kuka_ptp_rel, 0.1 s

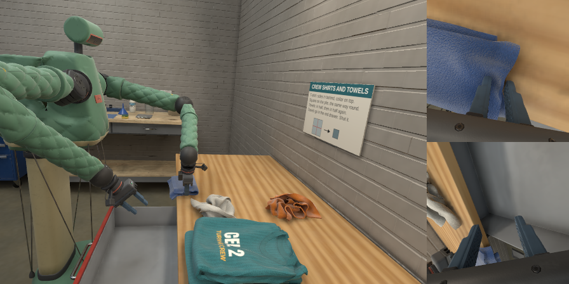R joints 25 99 -82 138 -19 -31 16, 413 -465 846, 66 17 -73, -74 0 -67, 50. L joints 81 -5 -110 85 82 -82 93, 617 -265 819, 0 21 -98, 0 -98 -21, 20. Torso joints 753. Base. Camera 542 -1461 1387, 16 96 -24, 99 -14 7

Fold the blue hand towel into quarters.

L: PTP_REL {A1 0.08, A2 0.07, A3 -0.05, A4 0.13, A5 0.06, A6 -0.25, A7 0.03}
L: GRIP(15.1)
